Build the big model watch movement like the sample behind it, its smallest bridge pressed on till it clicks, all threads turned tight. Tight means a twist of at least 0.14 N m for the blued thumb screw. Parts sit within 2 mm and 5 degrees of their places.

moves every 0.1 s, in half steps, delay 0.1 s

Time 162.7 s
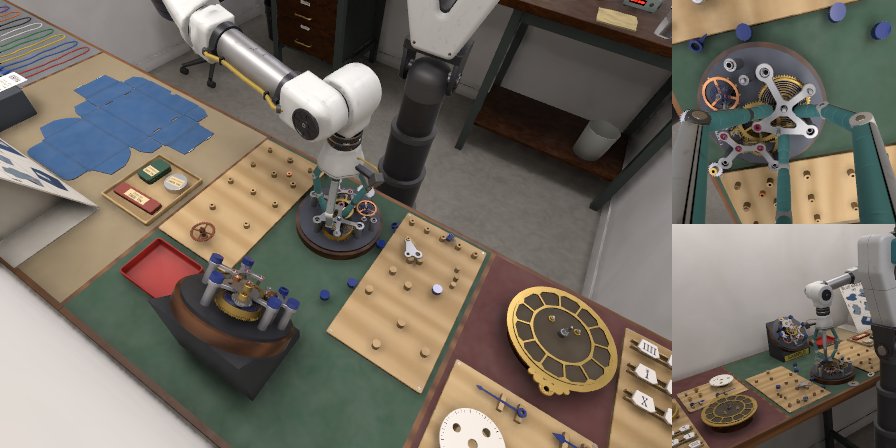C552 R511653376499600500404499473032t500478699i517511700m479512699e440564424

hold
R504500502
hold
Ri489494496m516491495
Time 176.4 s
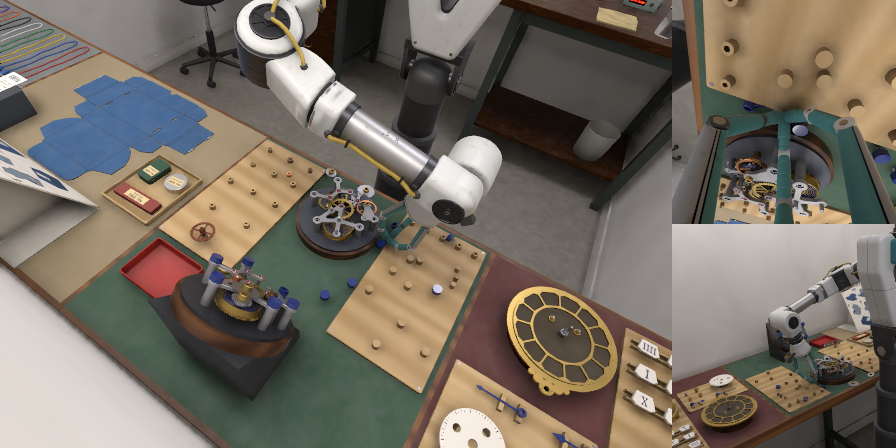C552 R543665371477595521431499428000t500494700i505503700m495503701e482571390

hold
R500500497
R496500495
R493500490
R491500489i493496497
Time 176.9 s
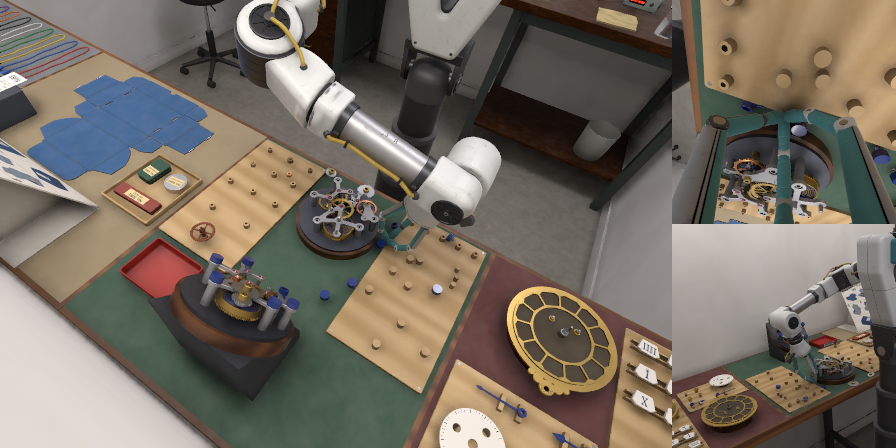C552 R543665371477595521431499428000t500494700i505503700m495503701e482571390

R491500489t500505498
R491498489
R491498489
R491498489
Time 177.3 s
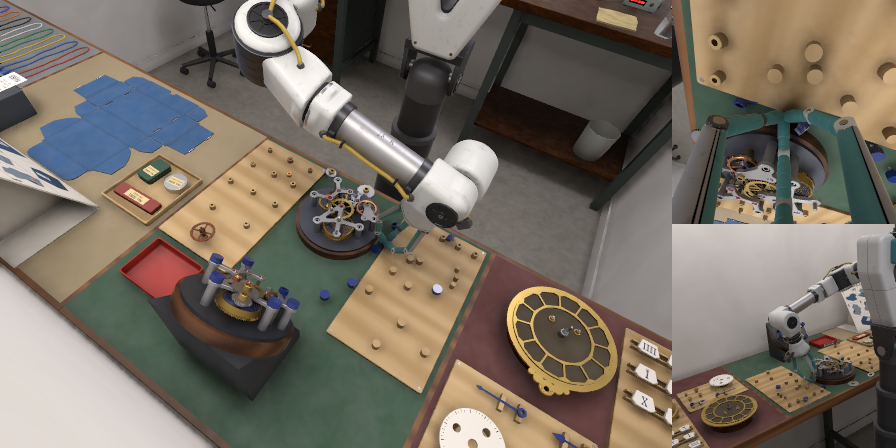C552 R541665369477595521431499428000t500494700i505502700m495503701e481570390

R493498488
R493498488
R493498488
R491498489
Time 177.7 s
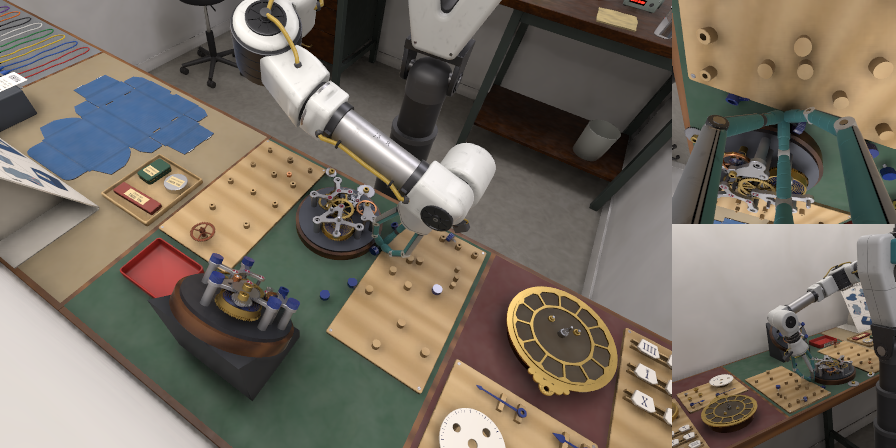C552 R540665367477595521431499428000t500494700i505503700m495503701e480570390

R491498489
R491498489
R491500489
R491500489i493497497
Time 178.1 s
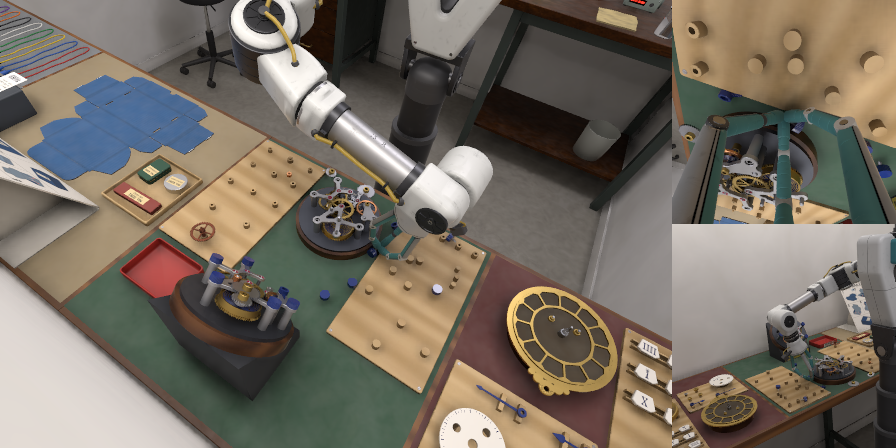C552 R538665365477595521431499428000t500494700i505503700m495503701e480569390

R491500489
R491498489m507496497
R491498489t500504498
R491498489i494496497
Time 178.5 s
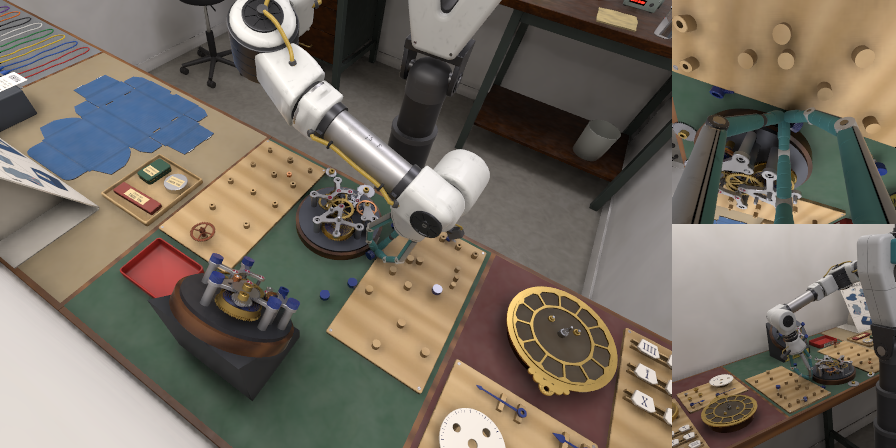C552 R536665363477595521431499428000t500494700i504503700m495503701e480569390

R491498489
R493498488
R493498488m506496497
R493498488
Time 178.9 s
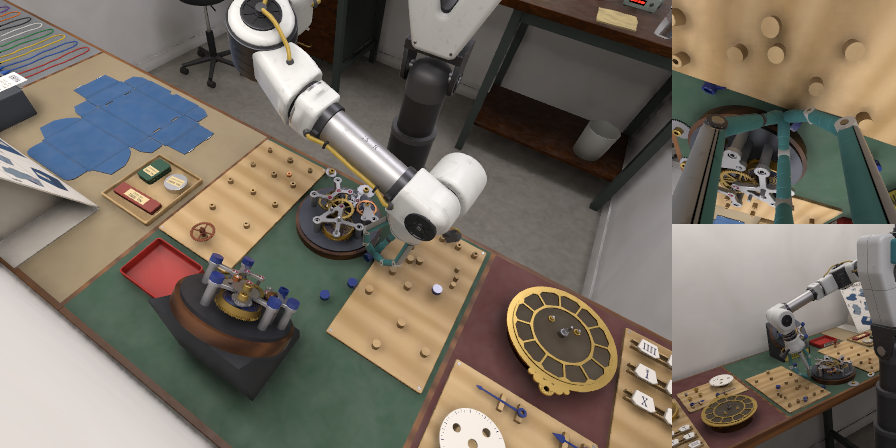C552 R534665361477595521431499428000t500494699i505503700m496502700e479568390

R491498489i494497498
R491498489
R491498489
R493498490i495497497m505496497
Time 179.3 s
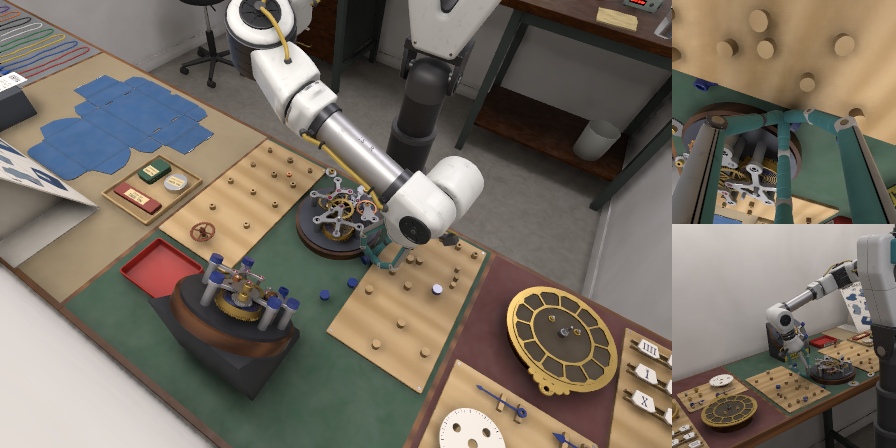C552 R533665359477595521431499428000t500494699i505503700m495502700e479568390

R491498489
R491498489
R491498489
R491498489
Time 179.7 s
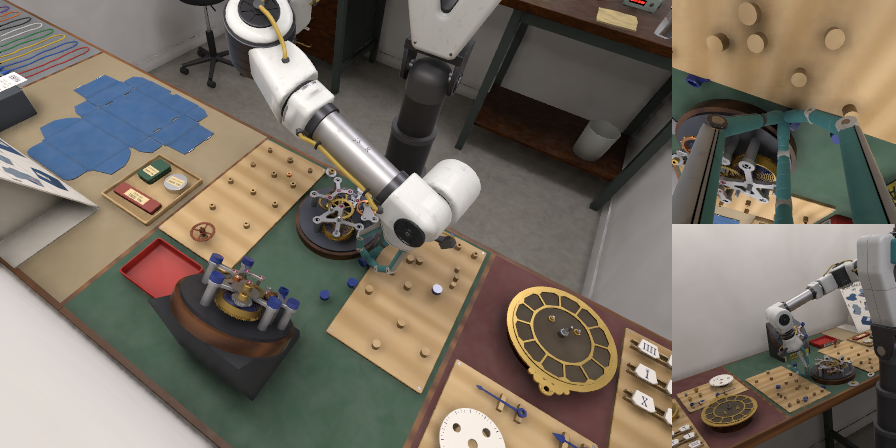C552 R531665358477595521431499428000t500494699i505503699m495502700e478567390

R493498488
R494498489
hold
hold
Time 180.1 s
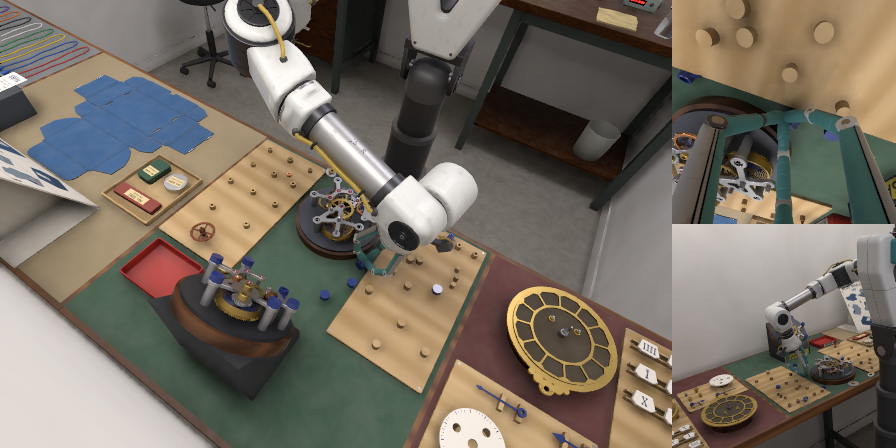C552 R530665356477595521431499428000t500494699i505503699m495502700e478567390

hold
hold
R505498504
R508494504
R511482504
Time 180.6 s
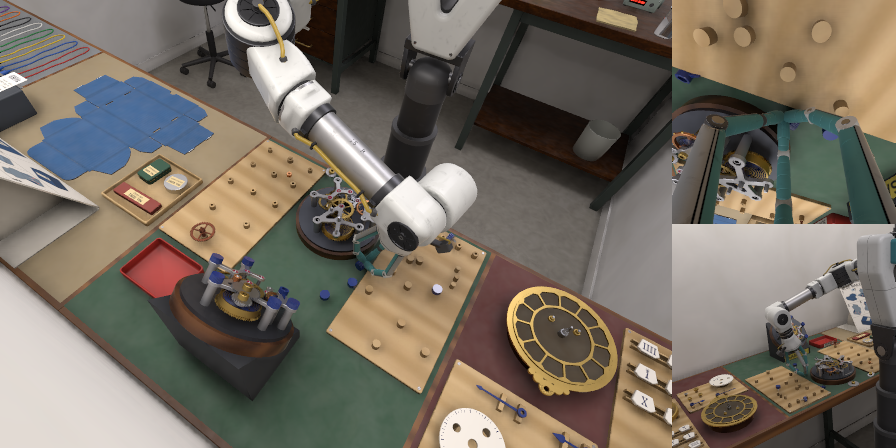C552 R529665356477595521431499428000t500494699i505503699m495502700e478567390

R510470500499500498500t500504498m505497497
R502462496494504495500t500501499i498498499m502499498
R491462494487508490500t500498500i502500500m498501500e453488521
R473468498479516483500t500490500i509505500m491505500
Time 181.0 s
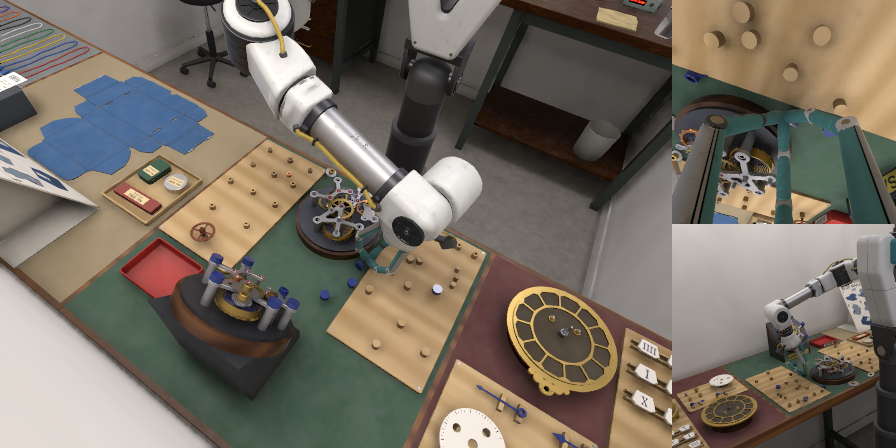C552 R531662355478595520431499428000t500494699i505503699m495503699e477565390

R460476500473520475500t500485500i514508500m486508500
R452482504470524470500t500488500i511507500
R452486504471524469500m494503500
R467490503479518479500i501501500
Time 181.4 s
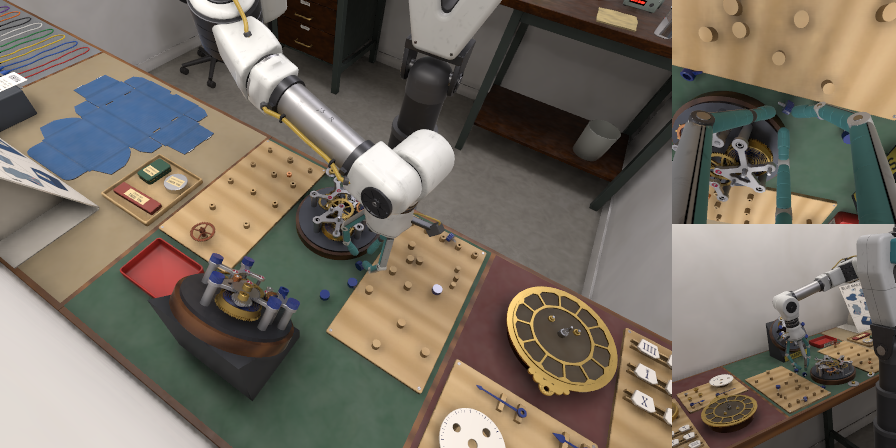C552 R526658354490599509424498435028t500480699i517510699m482510699e463564399

Rt500501500m501500500
R496496501
Ri499500500
R503498500500500500500
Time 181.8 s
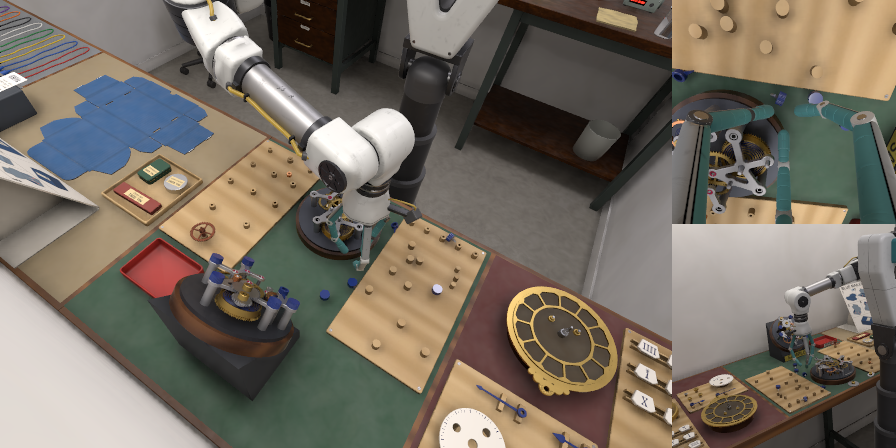C552 R522657354500600500419500441029t500480699i518510699m482510699e454565407

Rm501499500
R502498499500502500500
R499498488500512500500
R495496476500524500500
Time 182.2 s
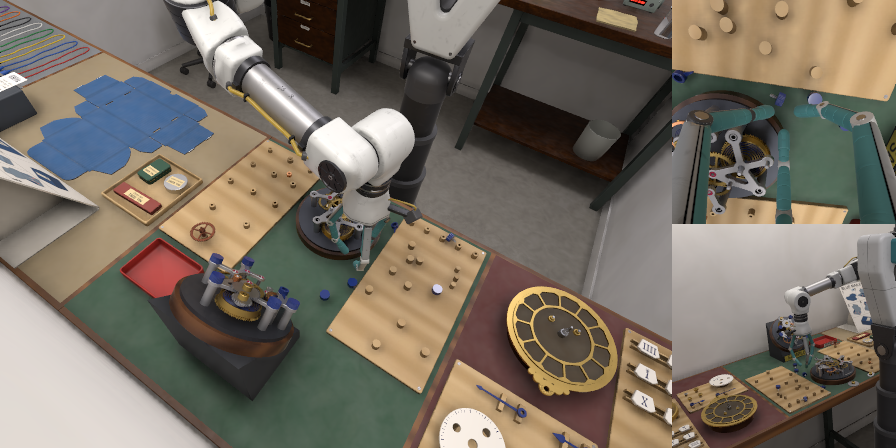C552 R522657354500600500419500441028t500480699i518510699m482510699e454565407

R492496466500536500500
R490496460500544500500
R490498460500544500500
R492498463500540500500
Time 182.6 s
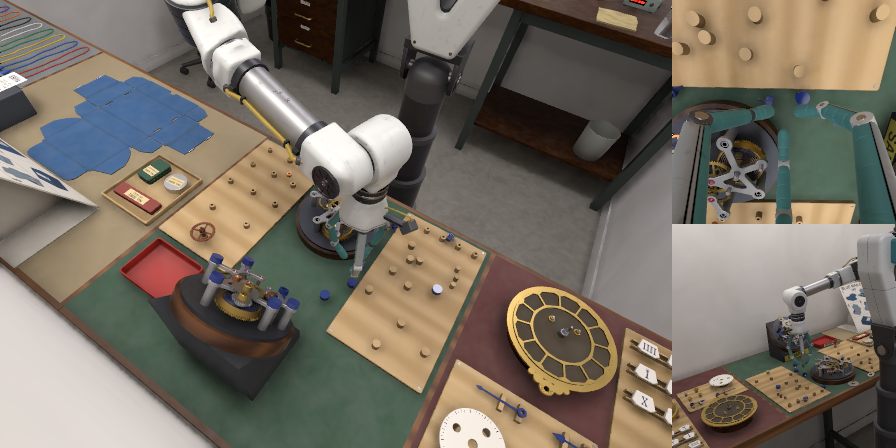C552 R521657350500600500411500455028t500480699i518510699m483510699e455565406

R495498474500528500500
R499498486
hold
R503500500498502501500
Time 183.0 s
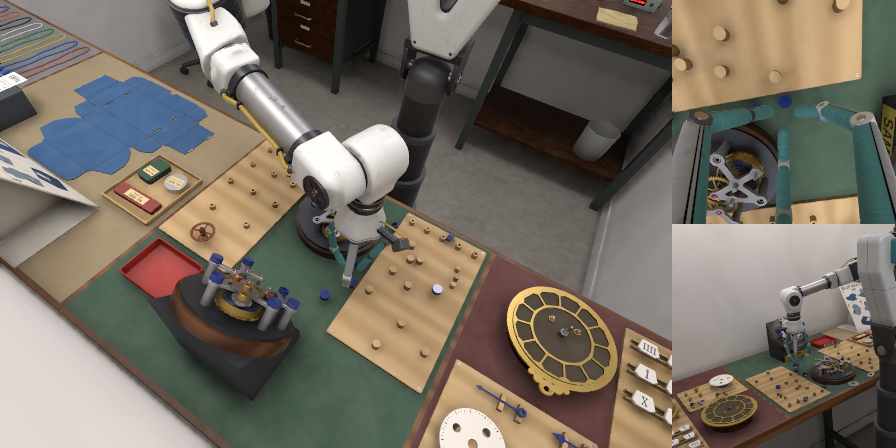C552 R519657345500600500404500472028t500480699i518510699m483510699e456566405

hold
hold
R508506497
R511512491
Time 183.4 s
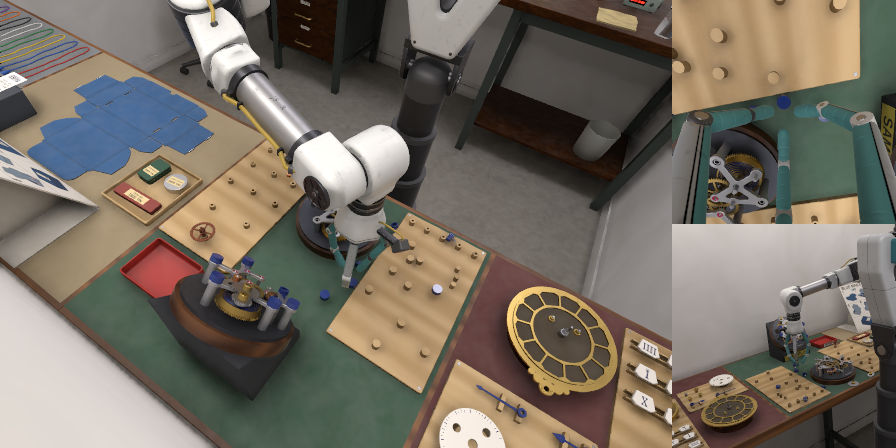C552 R519657345500600500404500472028t500480699i518510699m483510699e456566405

R516518488
R516522488
R514524492
R508526497
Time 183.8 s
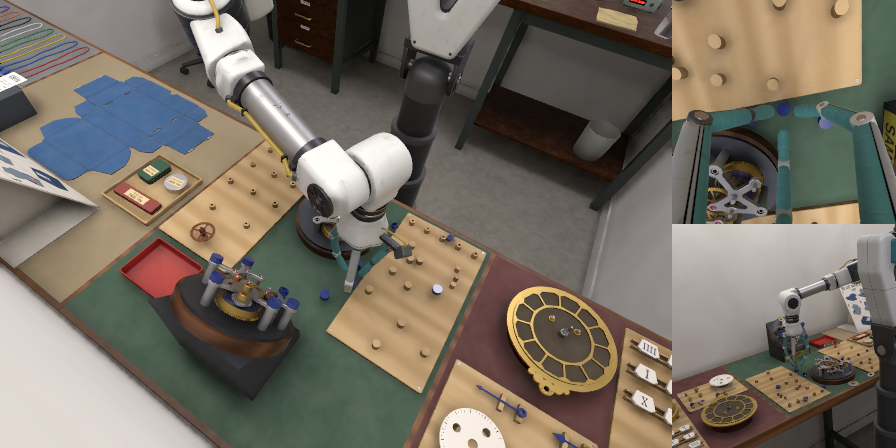C552 R521659343500600500404500472028t500480699i518510699m483510699e459567403

R504524499
R503520500t500502500i498499500m502499500
R503516500i497498499m503499499
R503510500t500506498i492495497m508495497
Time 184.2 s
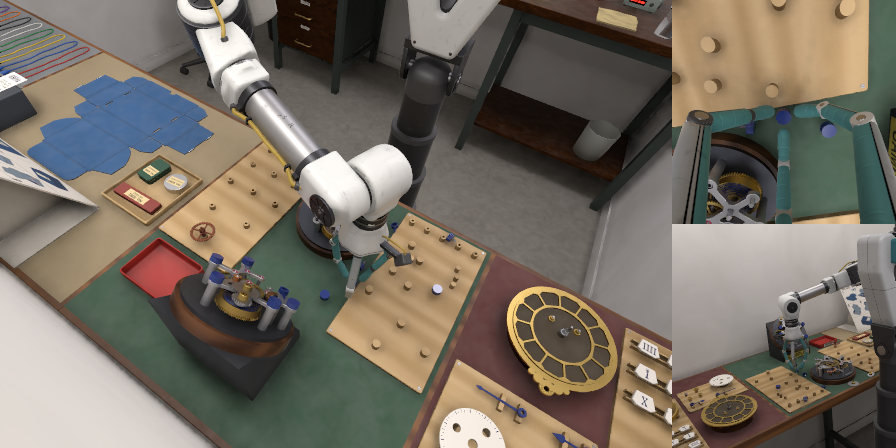C552 R521664342500600500404500472027t500480699i517510699m483509699e460569403

Rt500500501i500499500m501500500
Rt500503499i496498499m504498499
Rt500507498i492496498m508496498
Rt500510497i488493496m512493496
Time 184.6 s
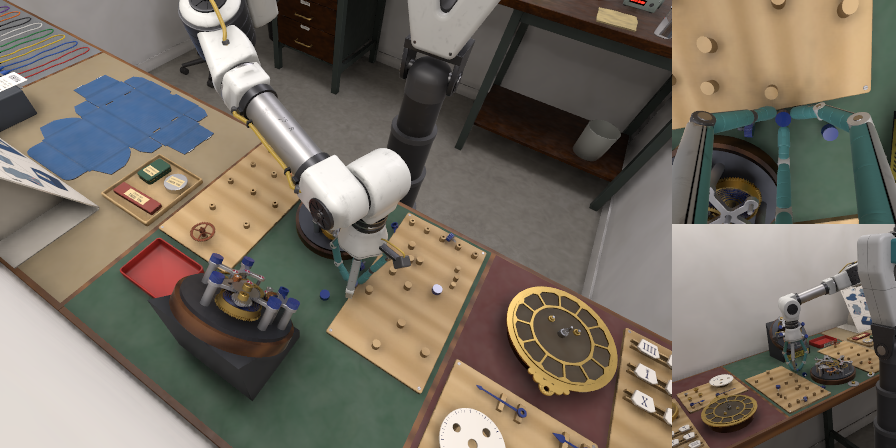C552 R522665342500600500404500472019t500483699i514508698m487508698e460570403

hold
hold
R503498500
hold
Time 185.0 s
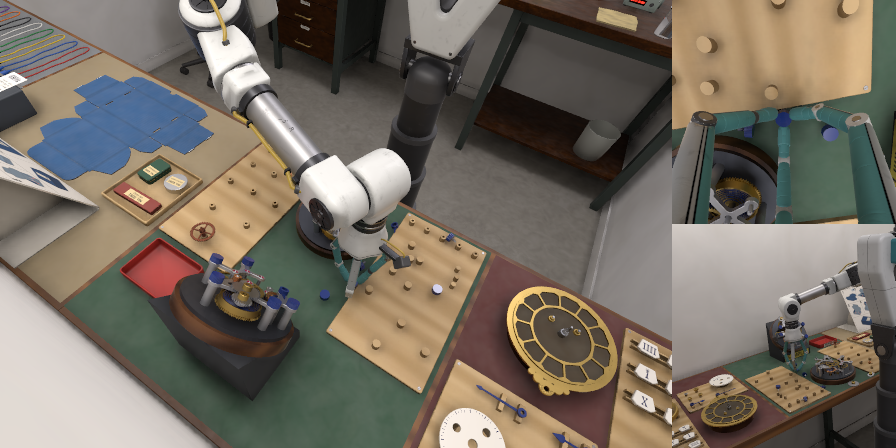C552 R522665342500600500404500472015t500485698i512507698m489507698e460570403

hold
R503484508500496500500
R501468517500488500500
R497448535500470500500
R493434556500450500500
R490422579502430499500
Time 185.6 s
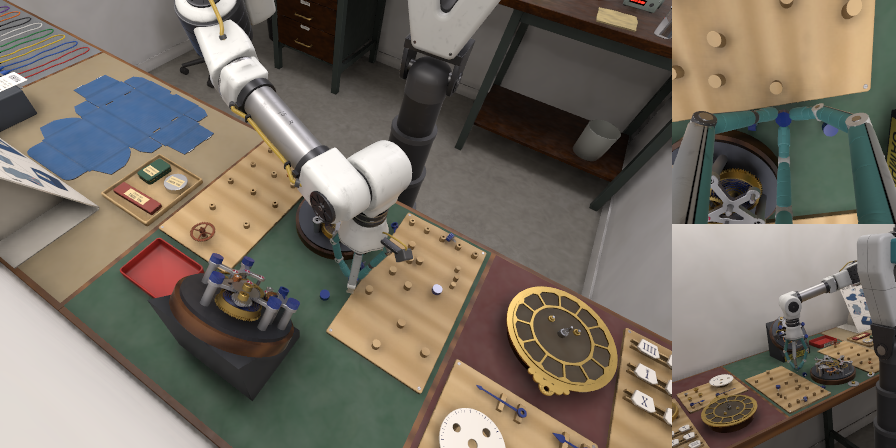C552 R521662344500600500406500467015t500485698i512507698m489507698e458568404

R487414598502414499500
R485414615502406499500
R483422626502402499500
R483440636502400499500
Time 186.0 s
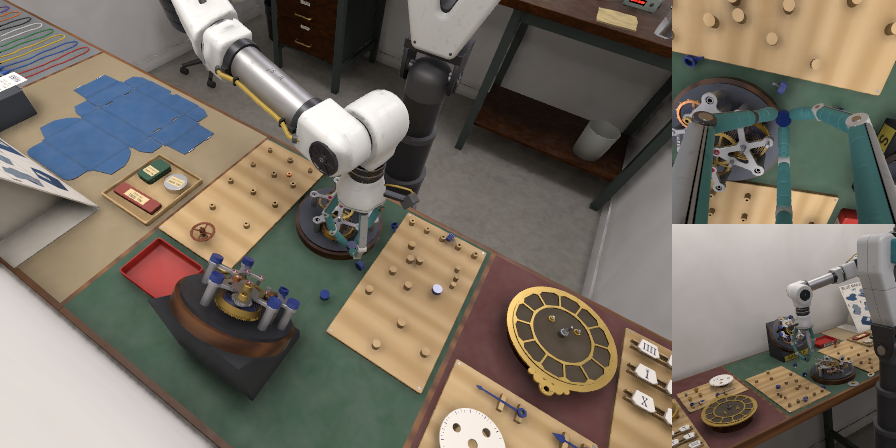C552 R519649358501600499427500432015t500485698i512507698m489507698e449560410

R481458643502398499500
R481480646503400498500
R482496645503402498500
R484516631502410499500
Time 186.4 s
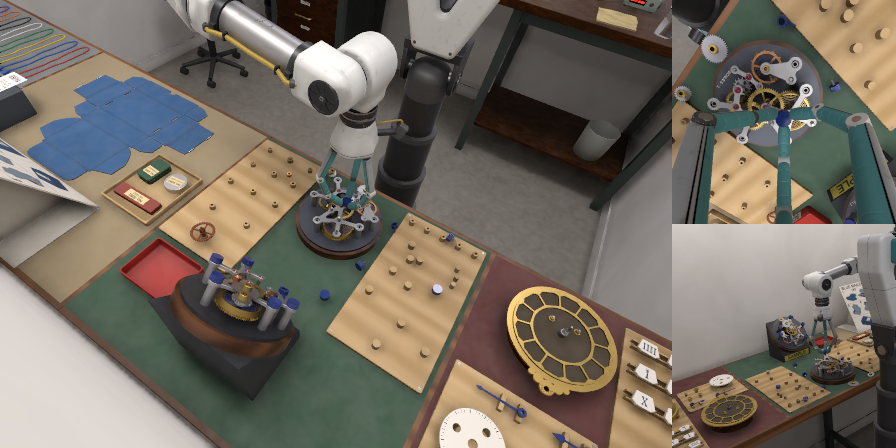C552 R516642379502600500473500404015t500485698i512507698m489507698e439553421

R487530611500420497500
R490538583500434497500
R495538559502450499500
R500528536502468499500
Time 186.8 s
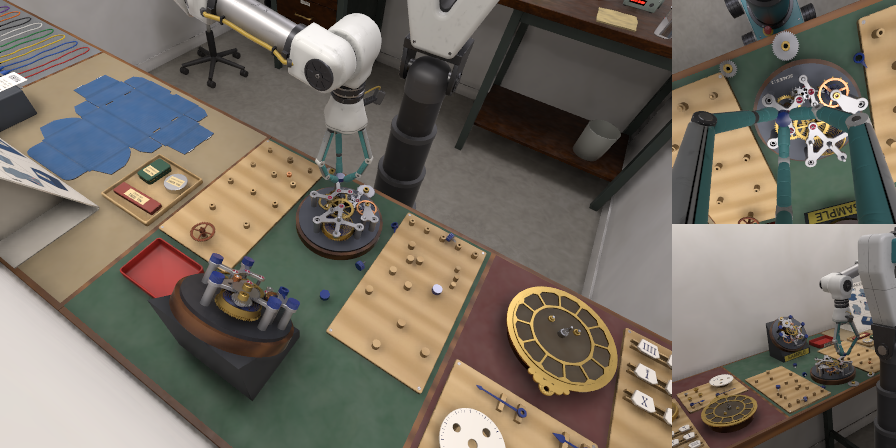C552 R513645398503600501518500402015t500485698i512507698m489507698e433553432

hold
hold
hold
hold
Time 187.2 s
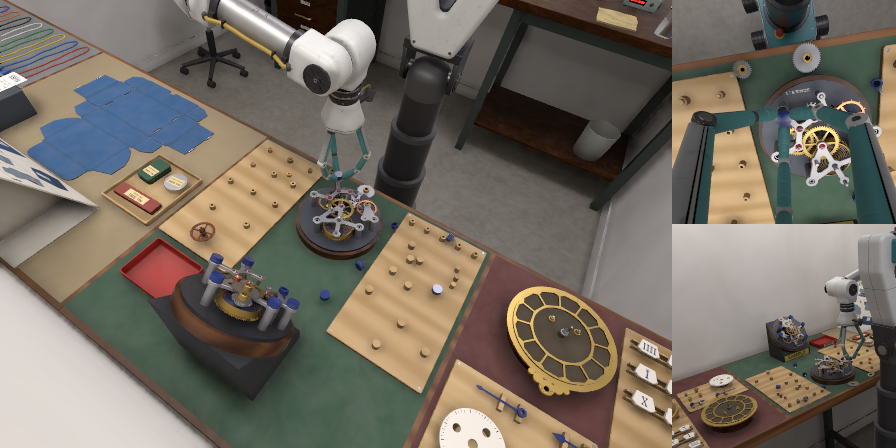C552 R513649402503600502532501405015t500485698i512507698m489507698e432555434

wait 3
R504500502
R504502502
R504504502i490492496m511495496
R503504500
R503506500
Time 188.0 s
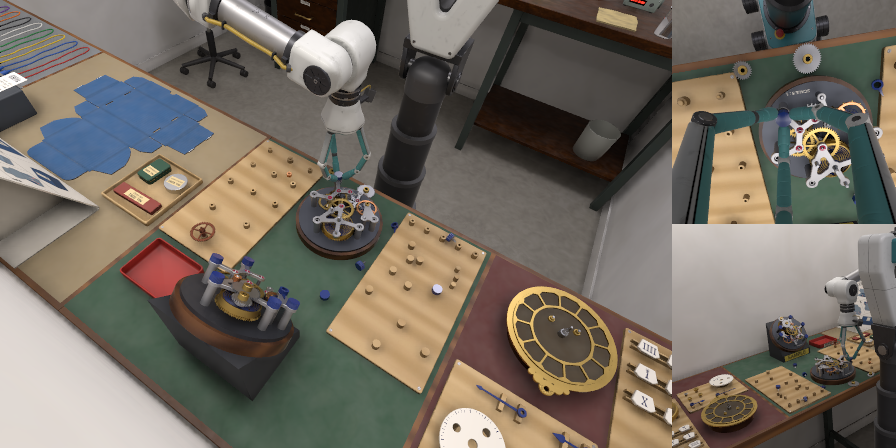C552 R513649402503600502532501405015t500485698i512507698m489507698e432555434

R503506500
R503506500
hold
hold
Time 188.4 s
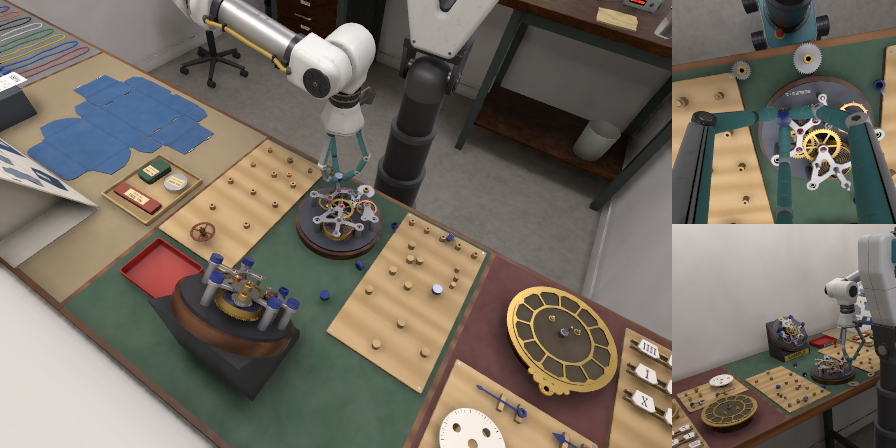C552 R513651402503600502532501405015t500485698i512506698m489507698e432555434

hold
R504500502498508504500t500510497i486493495m512492495
R505500504496520508500t500515495i480489492m518488492
R505500504498558507500i479488491m519488491
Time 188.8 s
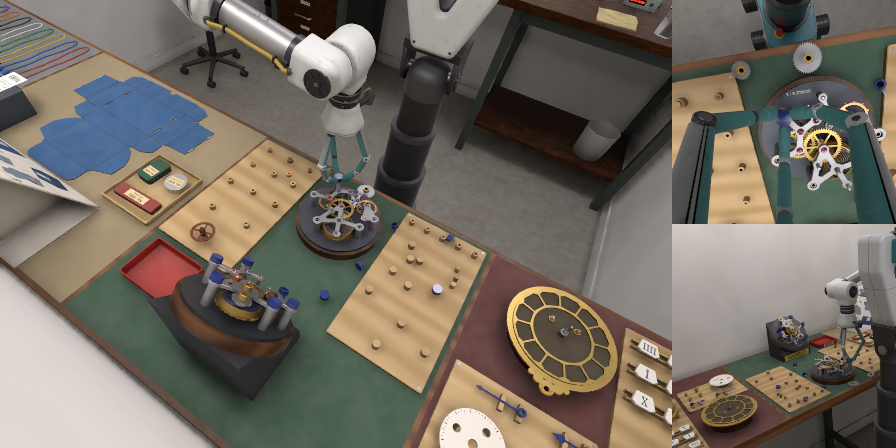C552 R513651402503600501530501405015t500485698i512506698m489507698e432556434

R505500504499596506500t500515494
R504500502500626503500i479489491m519487491
R504500502498640501500
R504500502500646500500
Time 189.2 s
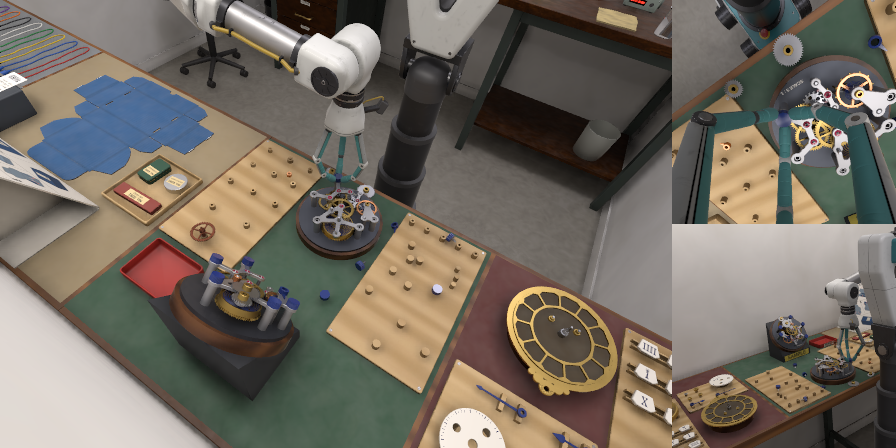C552 R513651402500600500481500402014t500486698i512506698m490507698e433559434

R504500502500648500500e498536530
R504498502500650500500
R504498502500650500500
R504498502500650500500
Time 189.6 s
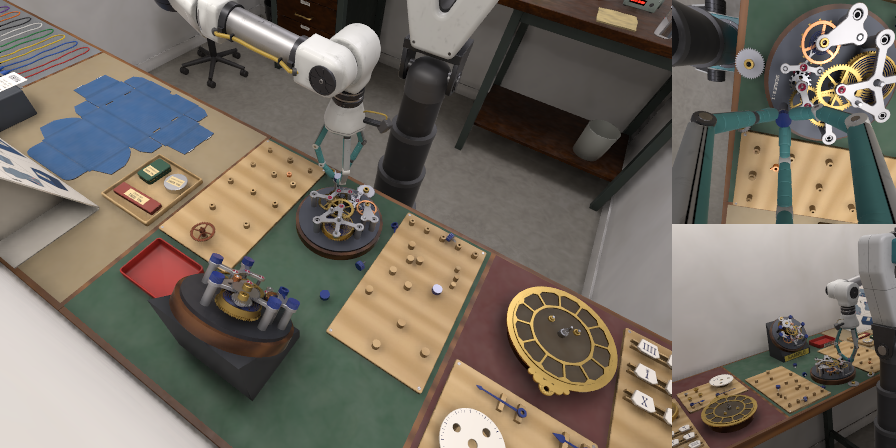C552 R513651403500600500417500444014t500486697i511506698m489507698e433566438

R503500500500648500500
R504500499500648500500t500514496i479489491m519485491
R504500499500648500500
R504500499500650500500
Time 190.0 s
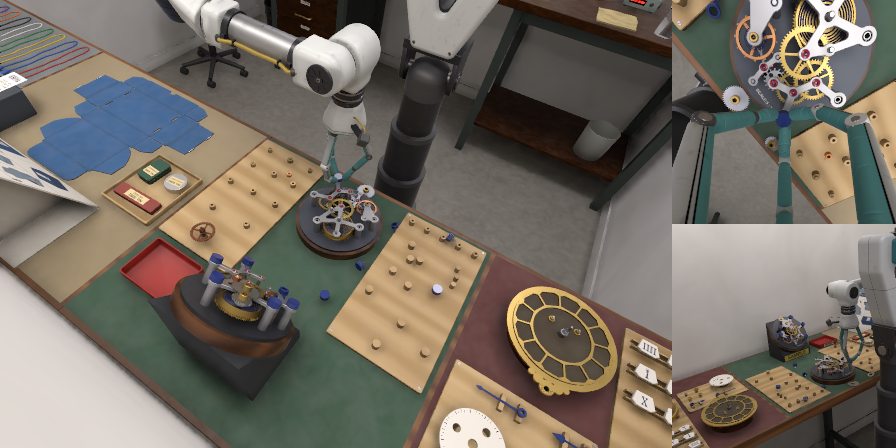C552 R513651403500600500402500521014t500486698i511506698m489507698e434572442

R504500499500650500500
R504500499500650500500
R504500499500648500500e509534528
R504500499501648502500
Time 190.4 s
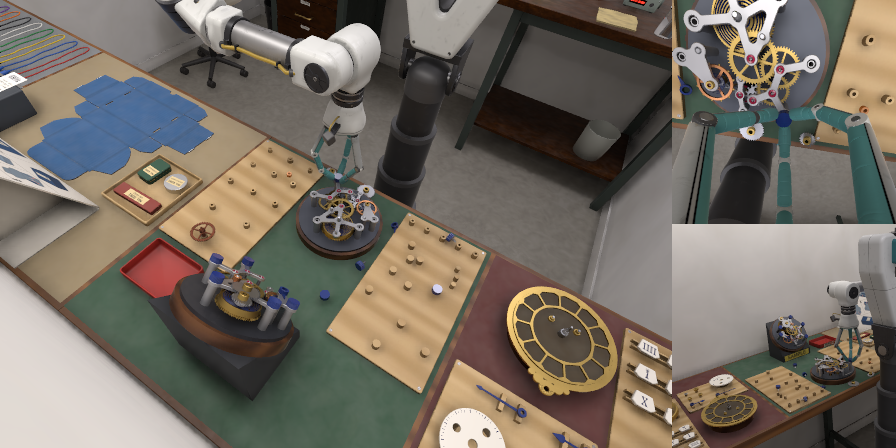C552 R513651403501600500447500585014t500486698i511507698m489507698e436579446

R504500499501648502500
R503500498501650502500
R503500498500650500500
R502500499498650501500
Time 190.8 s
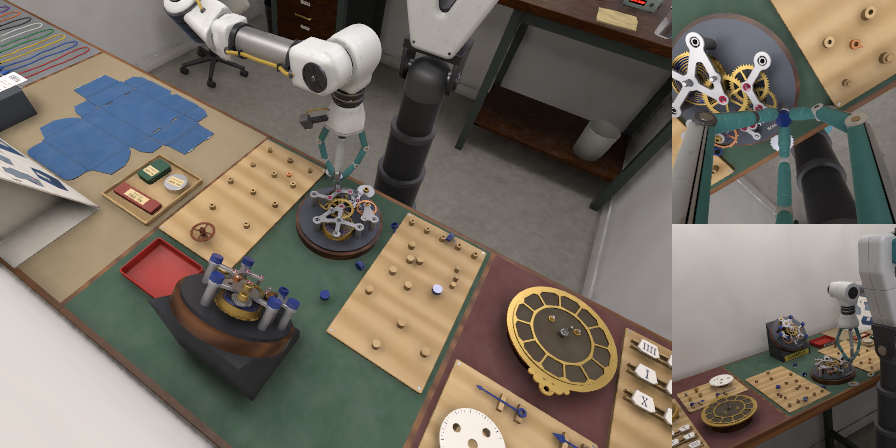C552 R513651403500600501524499597014t500486698i511506698m489507698e438585449

R502500499498648501500
R502500499500648500500e520538533
R502500499500648500500e511522521
R502498499500650500500
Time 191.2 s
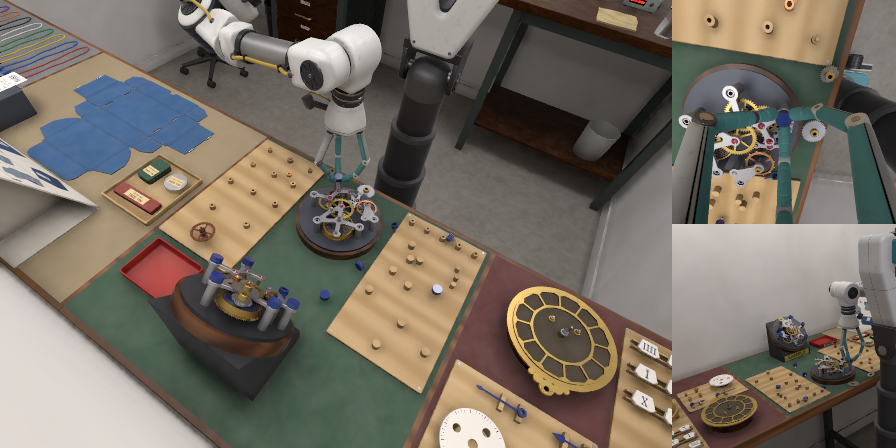C552 R513651403501600500586499551014t500486698i511506698m489507698e442593453

R502500499501644502500t500511497i484492494m515488494
R502500499500614500500t500504499i494497498m505496498e514524522
R503500500500578500500t500499500i501500500m499500500
R503500500500544500500t500499500i501501500m499501500
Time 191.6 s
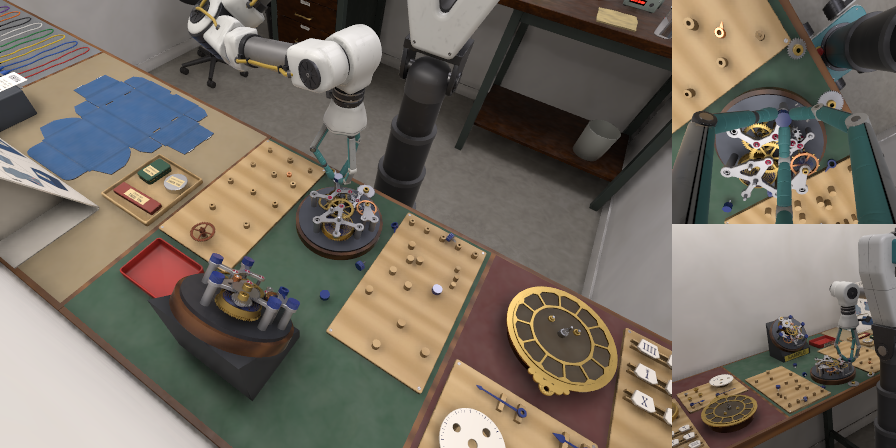C552 R513651403501600500598500481016t500485698i512507698m489507698e445597456

hold
hold
hold
hold
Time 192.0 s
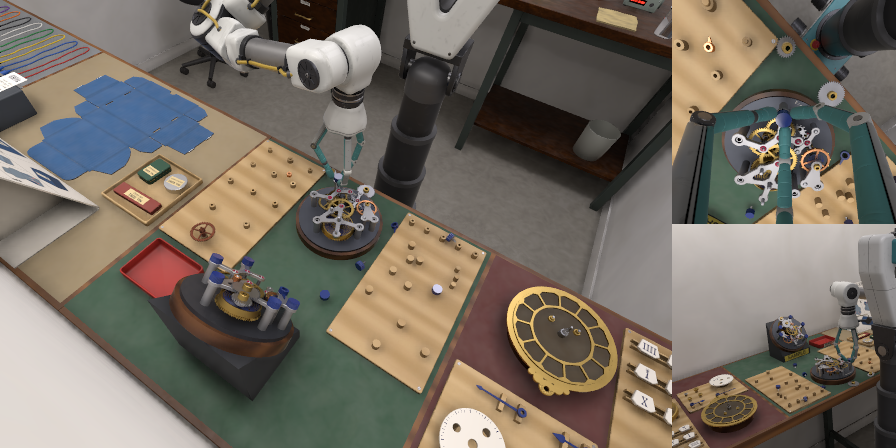C552 R513651403501600500595499468019t500484698i514508698m488508698e446599456

hold
R503496500498478501500m500499499
R501496502498456501500t500500499
R501494502500438500500i498499499
R503494500500428500500m501499500
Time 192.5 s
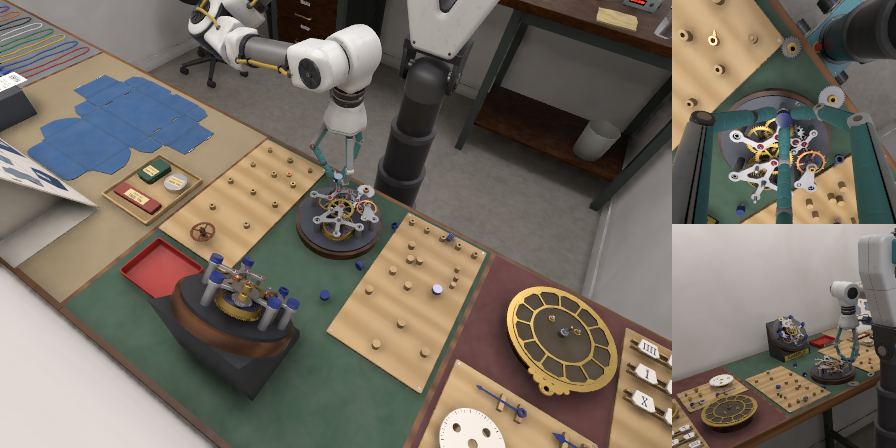C552 R513651403500600500598500481019t500484698i513508698m487508698e445598456

R503494500500408500500
R503494500500386500500t500501500
R501496502500370500500t500499501i498498500
R503496500500362500500t500503499i493496498m506496498
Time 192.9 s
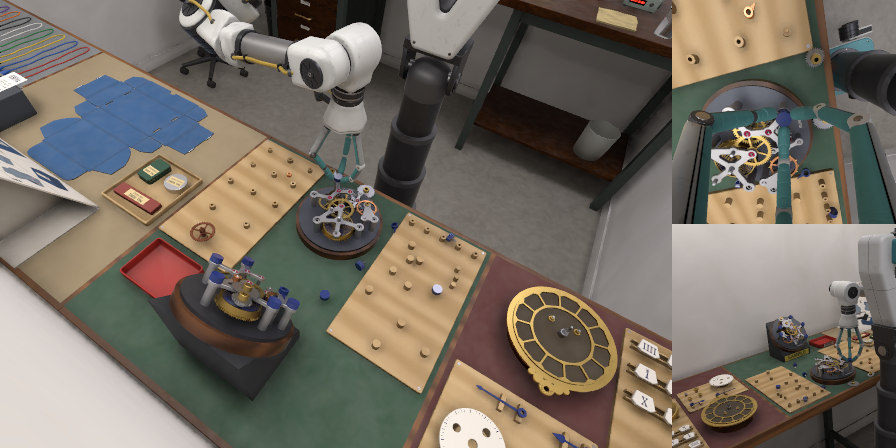C552 R513650403500600500595500531018t500484697i513508698m487507698e442593454

R503496500498358501500t500504499i493495498m507496498
R503496500498356501500e475446477
R503496500500356500500t500502500i496495499m505499499
R502496499500356500500t500500501i498495499m504500499
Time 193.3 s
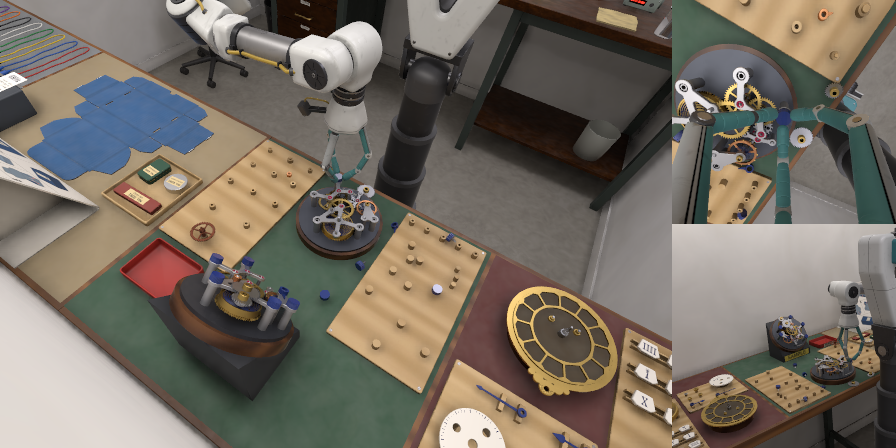C552 R513650403500600500548500588016t500485697i511509698m488506698e439587450

R502498499500356500500t500499501i499496500m503501500
R502498499500354500500t500498501i500496500m502502500
R502498499500354500500i500498500m500501500
R503498500500356500500
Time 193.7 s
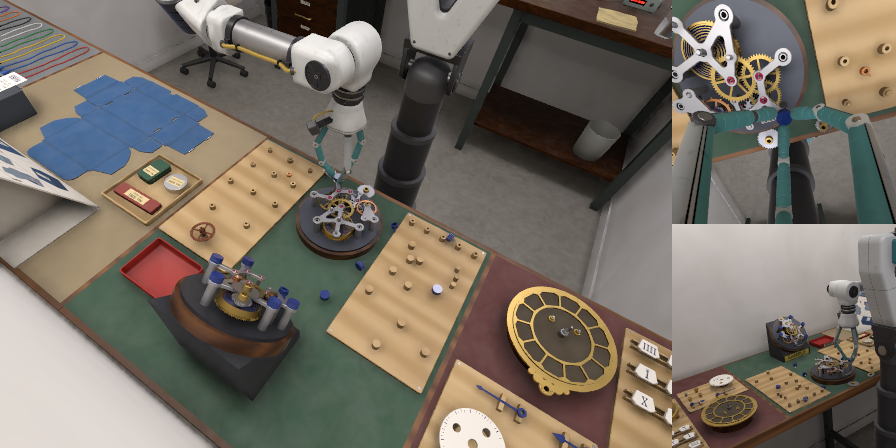C552 R513650403500600500472500596018t500483699i513508699m487507699e436579446

R503498500500356500500t500497501i504502501m496502501
R503498500500356500500t500498501i505503501m496503502
R503498500500356500500m496503501e487454483
R504498502500356500500i501501500m499501500
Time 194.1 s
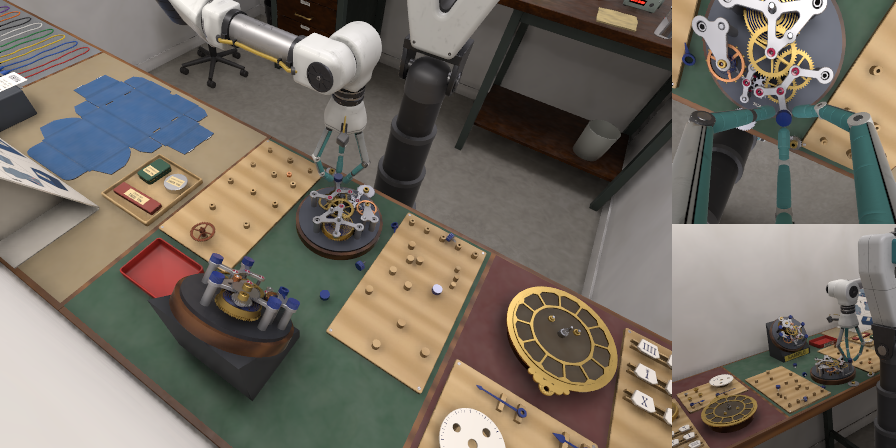C552 R513650402500600500413500549026t500481700i517510700m483510700e435574442

R504498502500356500500
R504498502500354500500m501499500
R503498500500354500500
R501498502500356500500
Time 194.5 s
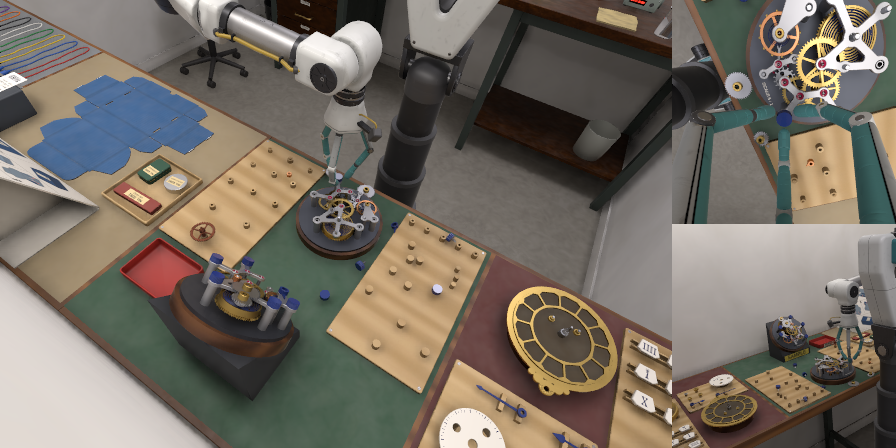C552 R513650403500600500404500473027t500481700i517510700m483510700e433567438

R501498502500356500500
R501498502500356500500e495456486
R503498500500356500500
R503500500500356500500
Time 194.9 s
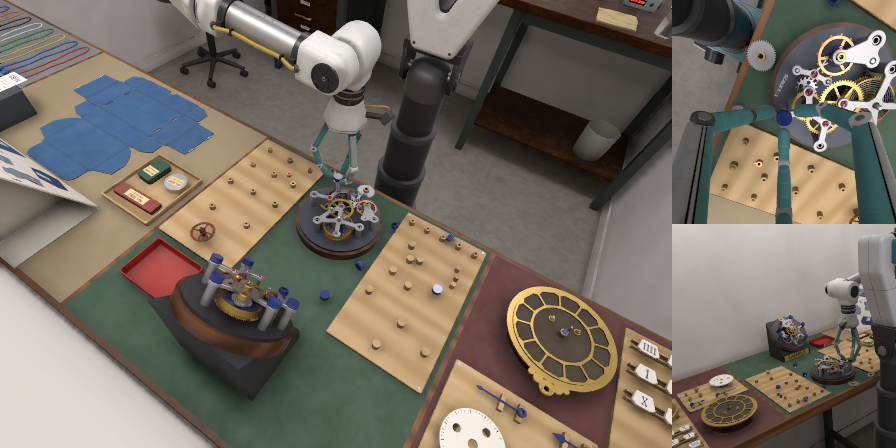C552 R513650403500600500450500413026t500481700i517510700m483510700e433561435

R503500500500356500500
R503500500500356500500
R503500500500356500500e503454480
R503502500501360502500t500503500i497498500m503498500
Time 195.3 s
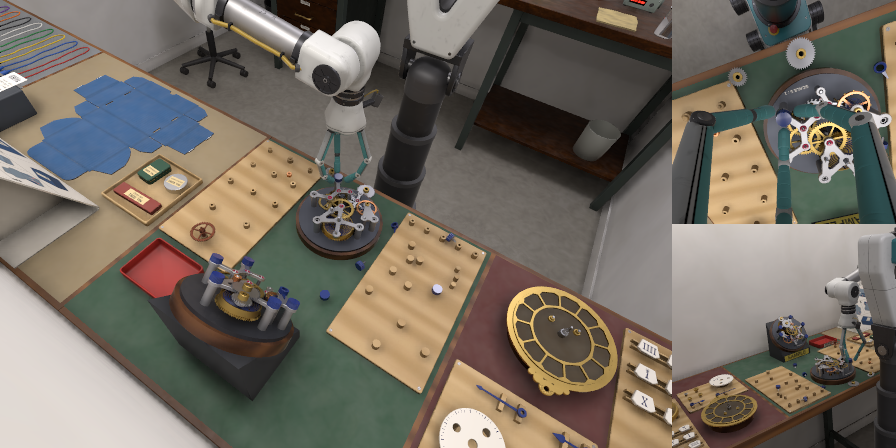C552 R513650403500600500525500403026t500481700i517510700m483510700e433555432

R503502500500388500500t500506500i495497500m505497500
R504502502500422500500
R501500502500458500500t500501500i495497500m505497500
Ri499499500m501500500
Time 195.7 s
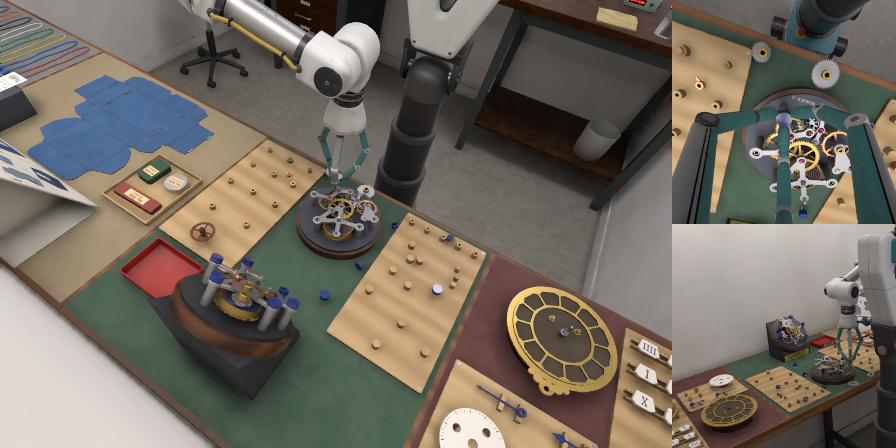C552 R513651403500600500574500433018t500485700i513508700m487507700e434549428

R503498500t500509497i491494496m510495496
Rt500516494i482489492m519490492
hold
Rt500514495
Ri483488493
